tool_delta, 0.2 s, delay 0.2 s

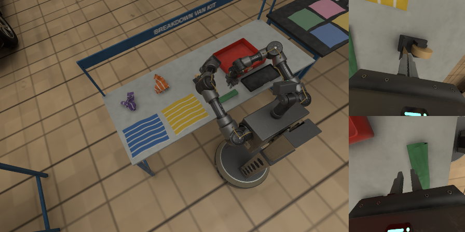R 357 1325 932, -1 100 0, 49 1 -87, 20. L 133 1270 986, -11 97 20, -48 -23 85, 1. Base. Camera 1407, -8 89 45, 100 9 0

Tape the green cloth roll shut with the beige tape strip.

R500500500 L500505488501500500499 B500500500
